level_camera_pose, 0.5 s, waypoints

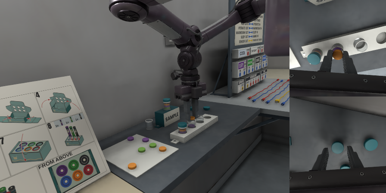R 209 286 982, 0 100 0, 49 0 87, 42. L 153 260 716, 0 100 0, 90 0 43, 23. Base. Camera 324, -2 23 97, 100 9 0
R552572496500600500549500587042 L538565429500600500590500543023 B500500500

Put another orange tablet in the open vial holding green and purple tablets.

L538567429500600499590500543038
